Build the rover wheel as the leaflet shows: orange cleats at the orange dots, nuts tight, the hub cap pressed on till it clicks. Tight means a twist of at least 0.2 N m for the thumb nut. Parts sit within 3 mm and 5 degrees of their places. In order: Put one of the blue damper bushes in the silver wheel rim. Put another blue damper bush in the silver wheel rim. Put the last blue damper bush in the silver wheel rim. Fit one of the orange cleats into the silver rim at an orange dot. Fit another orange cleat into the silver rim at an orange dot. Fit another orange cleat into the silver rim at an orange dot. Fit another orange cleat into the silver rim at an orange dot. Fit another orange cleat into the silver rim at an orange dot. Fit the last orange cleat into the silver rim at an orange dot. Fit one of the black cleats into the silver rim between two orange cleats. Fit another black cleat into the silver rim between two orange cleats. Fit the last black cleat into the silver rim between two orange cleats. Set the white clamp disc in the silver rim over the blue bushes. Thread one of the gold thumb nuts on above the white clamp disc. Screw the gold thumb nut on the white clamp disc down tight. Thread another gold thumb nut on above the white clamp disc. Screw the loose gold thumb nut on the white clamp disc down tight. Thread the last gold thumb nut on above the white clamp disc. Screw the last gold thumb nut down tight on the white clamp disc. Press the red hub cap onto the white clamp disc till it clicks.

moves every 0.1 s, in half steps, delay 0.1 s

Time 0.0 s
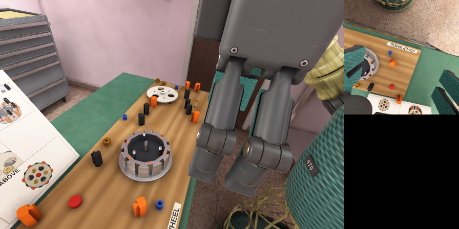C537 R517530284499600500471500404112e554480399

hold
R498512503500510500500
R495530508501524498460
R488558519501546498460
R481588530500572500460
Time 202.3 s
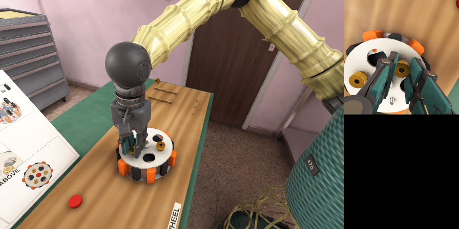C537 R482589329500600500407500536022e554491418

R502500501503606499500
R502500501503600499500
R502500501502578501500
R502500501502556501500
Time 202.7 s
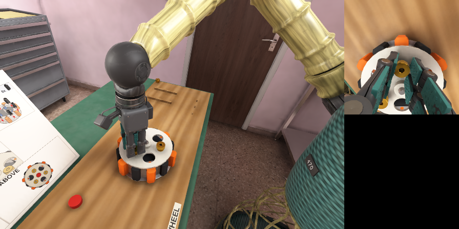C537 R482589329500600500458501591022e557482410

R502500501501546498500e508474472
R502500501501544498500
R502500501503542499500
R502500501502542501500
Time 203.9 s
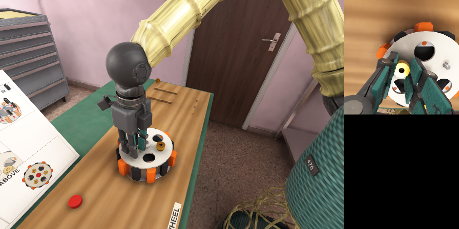C537 R482589329500600499556501583022e562468394

R502498501502518501500
R502498501502516501500
R502498501500516500500
R501498503501516498500e505490484
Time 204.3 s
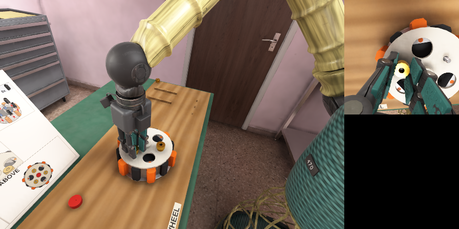C537 R482589329500600500564500577022e562467392

R501498503501516498500
R502498501502516501500
R501498503502516501500e503496495
R500500500500496500500e498504503
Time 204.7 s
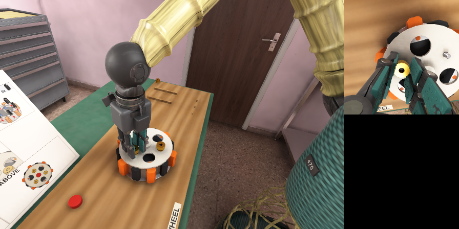C537 R482589329500600500572500569022e563466390

Re498502503
hold
hold
hold
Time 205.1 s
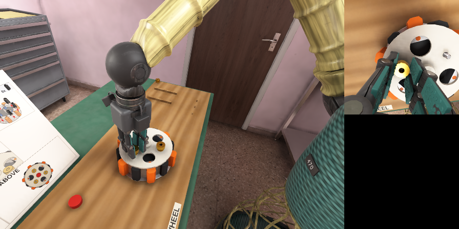C537 R482589329500600500570500571022e563466390

R500500500501502498510
hold
R500500500500500500500
hold
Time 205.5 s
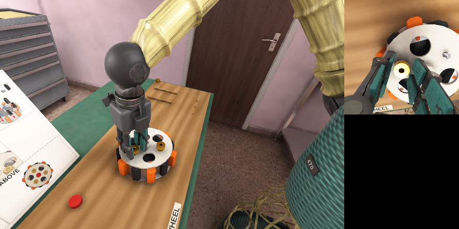C537 R482589329501600500571500571032e563466390

hold
hold
hold
R501478503
R503460511500498500514
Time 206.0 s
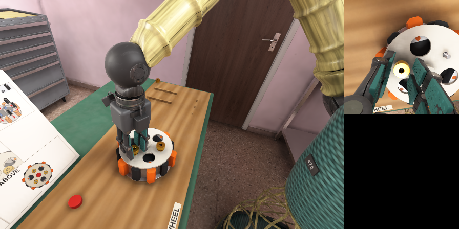C537 R482589329500600500571500571032e563465390

R503462547500492500500
R504478588500488500500
R503492615500486500500e532504584
R504500621500486500500e534508585
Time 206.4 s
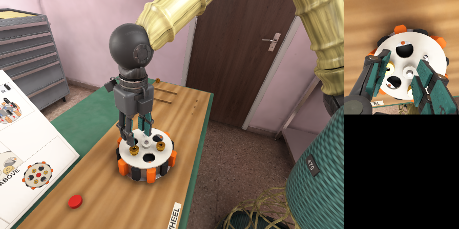C537 R483582343500600500566500575046e570464404

R505504619500486500500e534514585
R506508622500486500500e532518584
R505510624501486498500e533520580
R504512621501488498500
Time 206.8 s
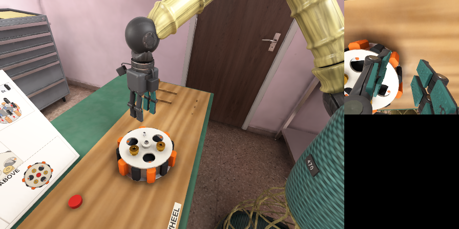C537 R484583366500600499558501581046e576467419

R504512618500488500500
R504514621502488501500
R506514622502488501500
R505516619500488500500
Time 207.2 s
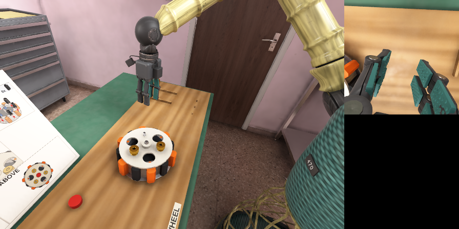C537 R485585394500600500550500587046e584473436

R505516619500488500500
R504516621503488499500e531530552
R504516621503488499500e530530547
R504518618502486501500e530534547
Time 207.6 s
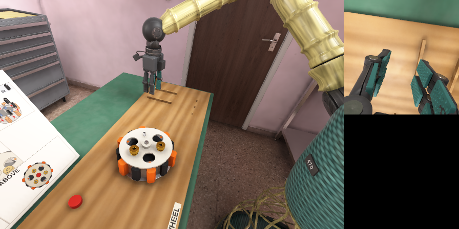C537 R486589421500600499542500591046e592481450

R505520619500486500500
R504518621500488500500
R504520618502488501500
R503520615502486501500
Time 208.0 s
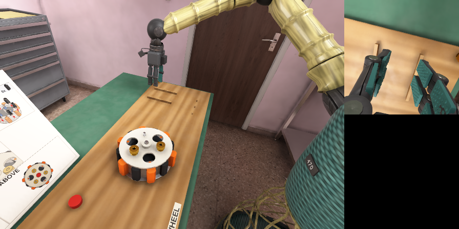C537 R488593448500600499532501595046e598490461

R503520608502486501500
R503520596503488499500
R502516568503492499500
R502510539502494501500
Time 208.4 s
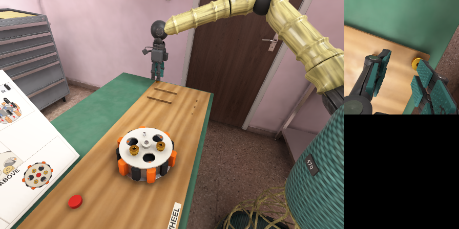C537 R489598472500600499522500597046e602499469

R502504515
R501500503
hold
hold
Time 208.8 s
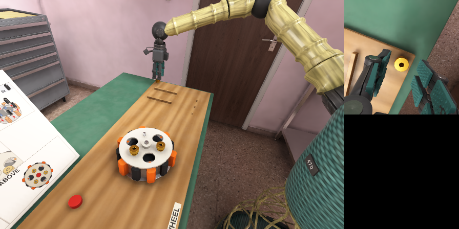C537 R489599478500600500520500598046e602501470

hold
hold
R499498497
hold
hold
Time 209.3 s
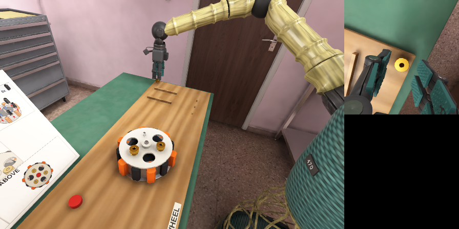C537 R489599477500600500520500598046e602501470

hold
R501512498
R501526498
R500526500
R500518500
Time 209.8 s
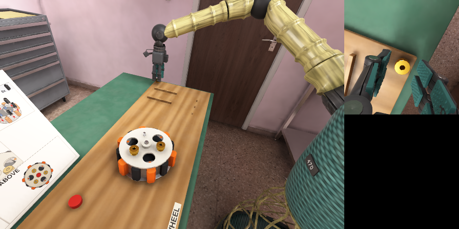C537 R489604478500600500520500598046e601503470

R501508498
hold
hold
R501500498500500500460
R501500498500500500460
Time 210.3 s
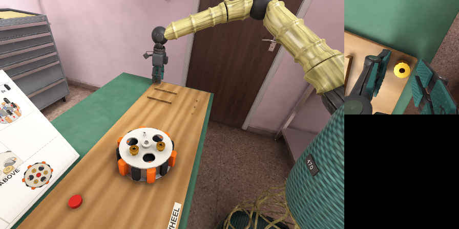C537 R489605477500600500520500598046e601503471

R501498498500500500460
R500498500500500500465
hold
hold
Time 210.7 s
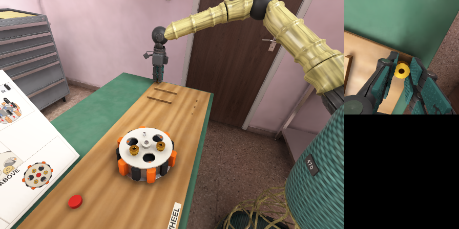C537 R489605478500600500520500598022e601503471

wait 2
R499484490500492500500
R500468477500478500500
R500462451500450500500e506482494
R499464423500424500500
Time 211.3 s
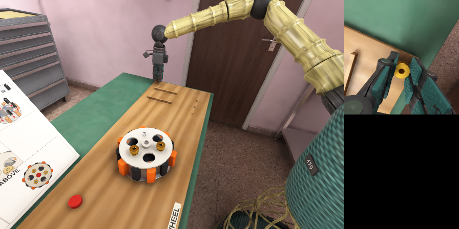C537 R489601474500600500507500600022e602501470

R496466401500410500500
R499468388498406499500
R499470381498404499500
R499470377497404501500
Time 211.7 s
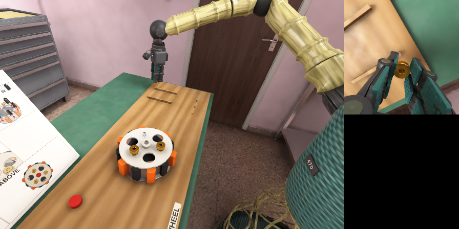C537 R489594455500600501450500586022e602499469

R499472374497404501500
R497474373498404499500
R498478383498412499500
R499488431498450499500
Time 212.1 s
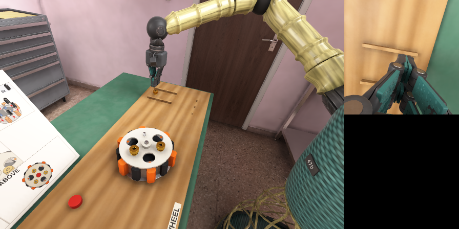C537 R488588428500600501405500530000e598498466

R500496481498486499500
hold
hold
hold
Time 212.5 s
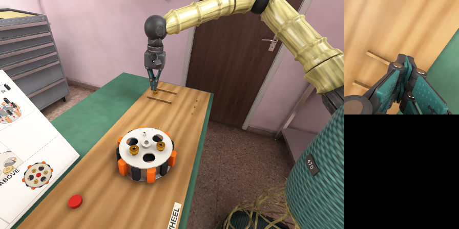C537 R488587420500600500400500507000e595497464

R500500514500502500500
R501504536499504502540
R500520559499506502540
R501536574500508500540
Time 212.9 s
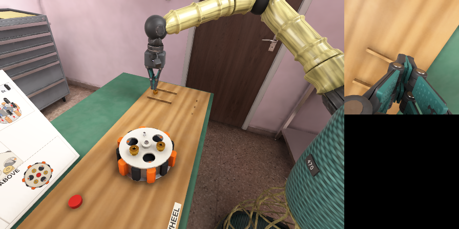C537 R488588425500600500400500510008e598500467

R500542575500508500527
R501542567500506500500
R502534546502506501500
R501524524
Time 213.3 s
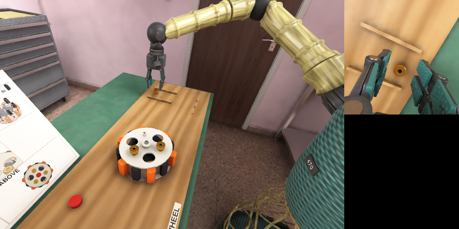C537 R488597441500600499401500515046e600506471

R499510509
hold
hold
R500512500
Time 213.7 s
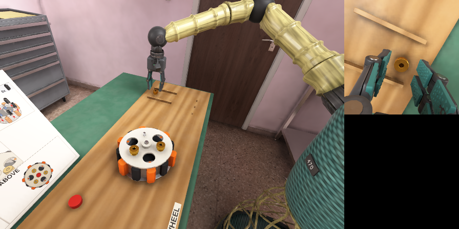C537 R488599443500600500401500516046e600507472

R502524501
R502526501
R500518500
R501508498
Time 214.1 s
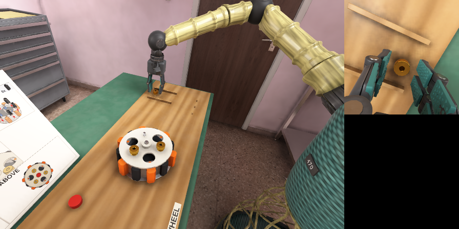C537 R488604443500600500401500516046e599508472

R501502498
hold
R500498500500500500460
R499498497500500500460
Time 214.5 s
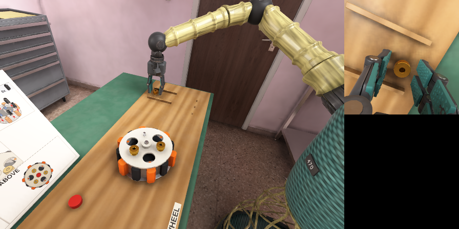C537 R488605443500600500401500516045e599509472

R499498497500500500460
R501500498500500500472
R500500500
hold
hold
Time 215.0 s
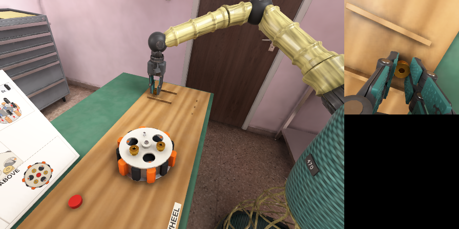C537 R488605443500600500401500516022e599509472

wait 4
R500500500
hold
hold
R501478498
R500458488501494498500
R499450450500464500500
R498456409500432500500
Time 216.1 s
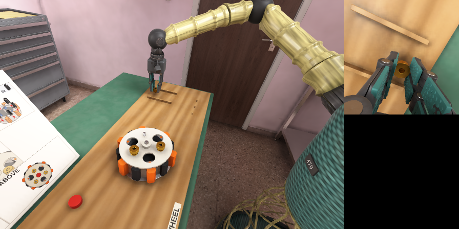C537 R488599441500600500401500511022e599506471

R499460386500422500500
R499462377498422499500
R499466374498422499500
R497468373500424500500
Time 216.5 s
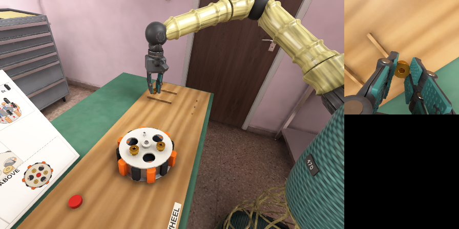C537 R488590416500600500412500453022e592502465

R497470373498426499500
R498472371498428499500
R498474371498426499500
R497474373497424501500
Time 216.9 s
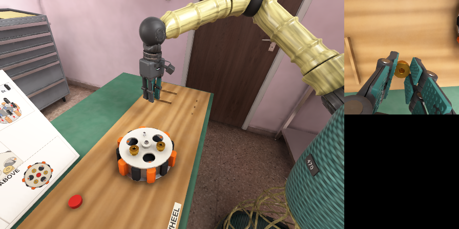C537 R487585391500600501445501417022e583500458

R497478373497424501500
R499484374500422500500
R498492383500422500500
R497502399497428501500
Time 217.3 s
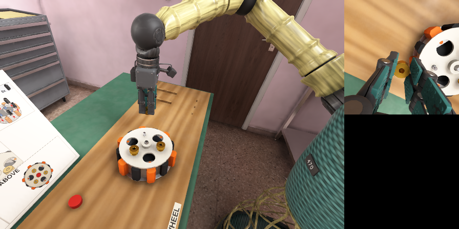C537 R487580363500600501501501400022e570499446

R497516437497452501500e465512469
R500526474498478499500
R502520494
R500510500
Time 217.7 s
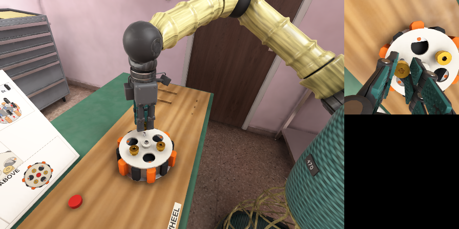C537 R486584348501600500539500408022e561502439

R500504500
hold
hold
hold
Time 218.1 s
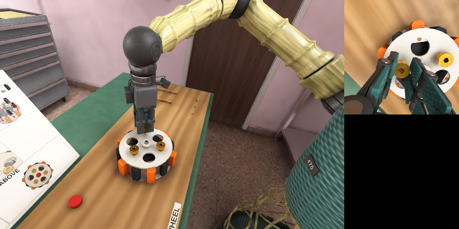C537 R486585348501600500538500408022e561503439

R502500501
R502504501499500502500
R502508501
R500510500
R500508500
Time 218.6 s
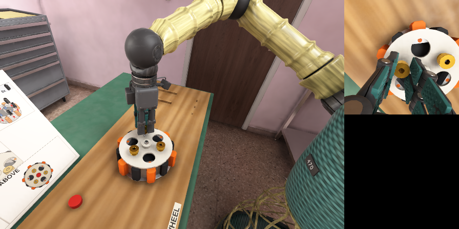C537 R487586348500600500538500408022e561503440

R500508500
R500508500
R500508500
R500506500
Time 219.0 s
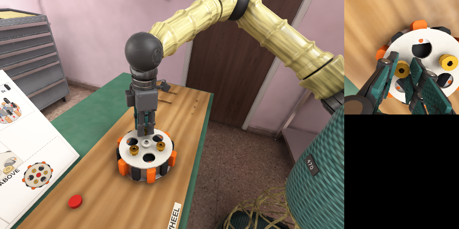C537 R486588348500600499538499408022e561504440

R500500500500500500500
R500500500500500500500
hold
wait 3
R500500500502506501500
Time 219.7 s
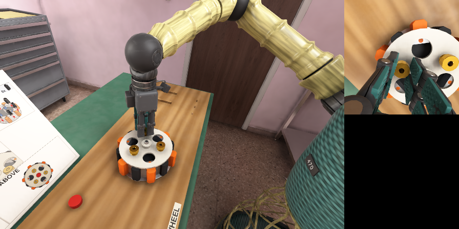C537 R486588348500600499538499408022e561504440

R502500501503544499500
R502500501501584498500
R502500501501602498500
R502500501503604499500
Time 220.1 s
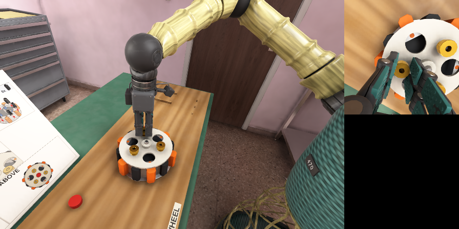C537 R486588348500600499497499400022e562501438

R500500500503606499500
R500500500501606498500e509454470
R502500501501606498500
R502500501503608499500
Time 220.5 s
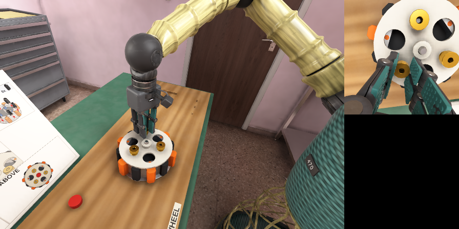C537 R486588348500600499426499433022e563493434

R502500501503610499500
R502500501503610499500e511448457
R502500501501610498500
R502500501501612498500e512444446
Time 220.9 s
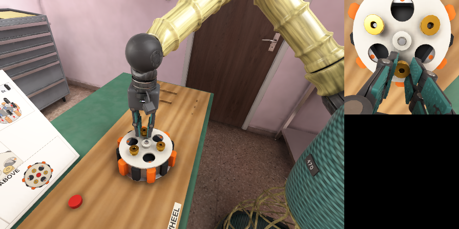C537 R486588348500600499402500520022e566480424

R502500501503614499500
R502500501504616498500
R502500501502616497500e514446429
R502500501503616499500
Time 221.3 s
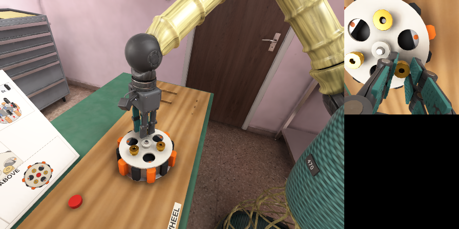C537 R486588348500600499452501588022e569468410

R502500501503616499500
R502500501503616499500e516452411
R501500503503614499500
R502500501504614498500e513460400
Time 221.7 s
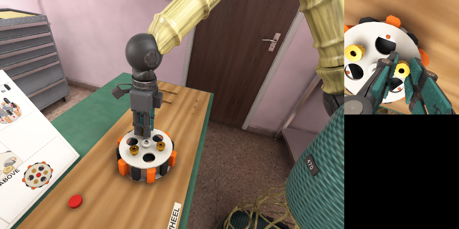C537 R486588348500600499527502596022e571461398

R501500503504614498500
R501500503504608498500
R501500503503602499500e506486438
R501500503503600499500e503494469
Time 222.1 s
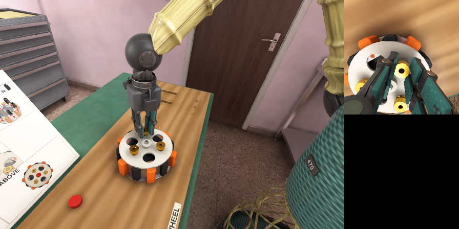C537 R486589348500600499590501544022e574454379

R501500503503600499510e500500488
R501500503503574499508e499500494
R500500500501532498500
hold
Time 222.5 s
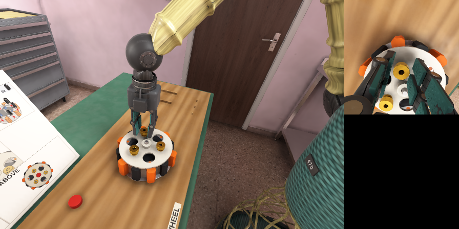C537 R487589348499600500599500484031e575453376

hold
hold
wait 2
R501500498500452500500
R501500498500402500500
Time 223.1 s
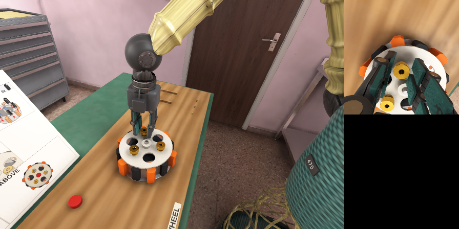C537 R486589348500600500599500484030e574453375

R501500503500386500500
R499500502499386502500e487536589
R499500497497386501500
R501500498498386499500
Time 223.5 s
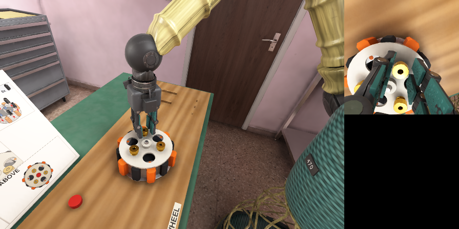C537 R486589348500600500580500560030e572459394

R501500503500386500500e485546576
R500500500499386502500
R500500496500386500500e485550566
R500500500500386500500
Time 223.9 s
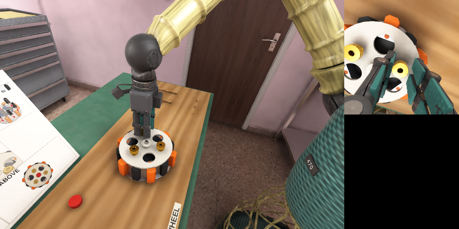C537 R487588348500600500505500600030e569470412

R500500500498388499500e488552556
R500500500498390499500
R500500500500392500500
R500500500500392500500
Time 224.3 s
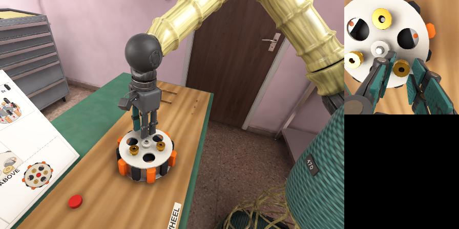C537 R487588348500600500427500569030e566481425

R501500498498390499500e490544534
R501500498498390499500
R499500497500392500500
R500502500500396500500
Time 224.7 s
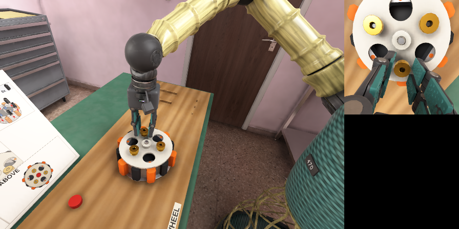C537 R487588348500600500400500492030e563491433

R500500500500396500500
R500500500500396500500
R501500498498396499500
R501500498498396499500
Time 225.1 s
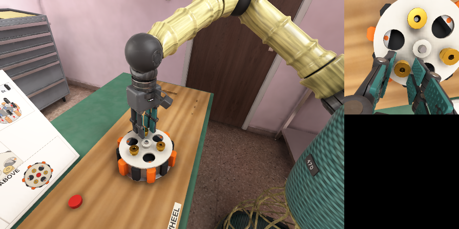C537 R487588348500600500444500417030e561503439

R500500500499396502500
R500500500499396502500
R500500500500402500470
R498500499500436500500
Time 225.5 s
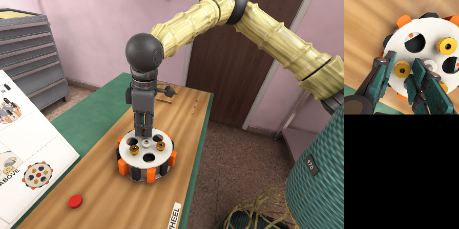C537 R487588348500600500520500402030e560511442

R499500497500476500500
hold
hold
hold
